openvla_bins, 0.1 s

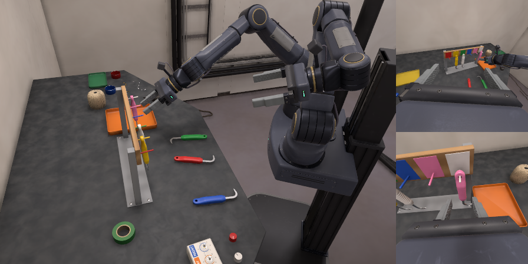R -196 -94 1108, -79 59 13, -30 -58 76, 48. L 154 -109 762, -94 14 31, 16 -63 76, 110. Camera 764, 3 -79 -62

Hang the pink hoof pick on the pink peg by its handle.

120 132 128 128 129 128 112 128 128 128 128 128 128 255
